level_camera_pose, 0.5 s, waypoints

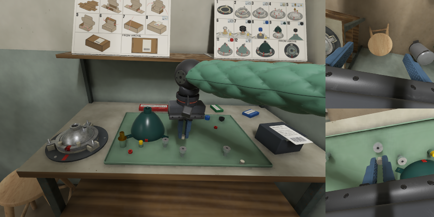R 82 310 428, 0 100 1, -100 0 -8, 12. L -658 105 321, 0 100 0, -100 0 1, 110. Base. Camera 401, 1 44 90, 100 -3 0
R520578357500600501400500492012 L335526330500600500400500501110 B500500500

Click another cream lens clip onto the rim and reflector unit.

R471575368500600501407501463000
